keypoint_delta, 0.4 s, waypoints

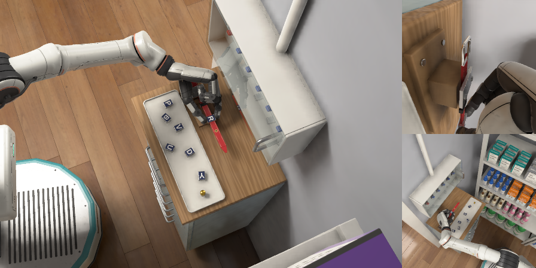R 79 1302 535, 34 50 -79, 92 -3 38, 10, tips 20 44 176, 22 87 178, 10 64 90, -14 61 80, -31 59 73. Base. Camera 1361, 4 94 34, 100 -4 0

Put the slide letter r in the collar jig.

R486499535508500504490501496t502516496i502485495m500500499r499500500l500500499 B500500500
